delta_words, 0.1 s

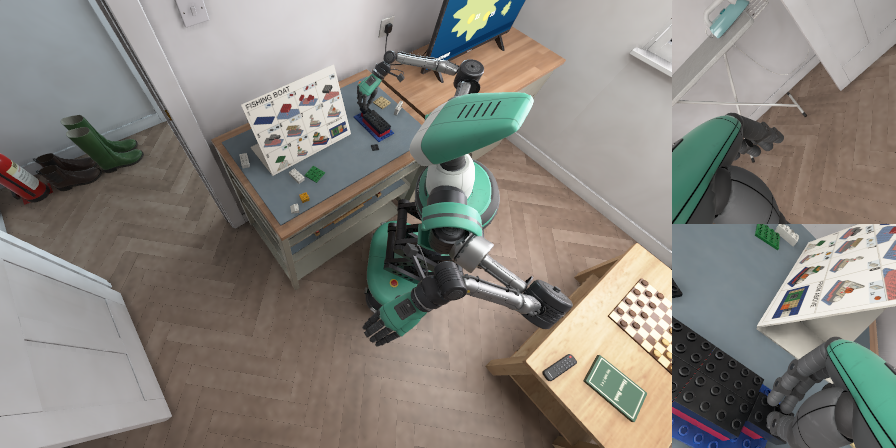R 183 975 1136, -1 100 1, -81 -1 -59, 3, tips 15 37 124, 23 55 125, 6 56 125, -10 40 66, -22 39 60. L 164 790 146, 0 100 0, 87 0 49, 96, tips 15 12 123, 21 -106 124, 4 -106 125, -13 -107 122, -28 -104 102. Base. Camera 1054, 4 88 46, 100 -4 0

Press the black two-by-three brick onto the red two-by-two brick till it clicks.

R right 1 down 16 away 2 tipright 1 open 1t500500500i501502500m500500500r499500500l500500500 L left 1 up 1 away 2 tipaway 0 B500500500
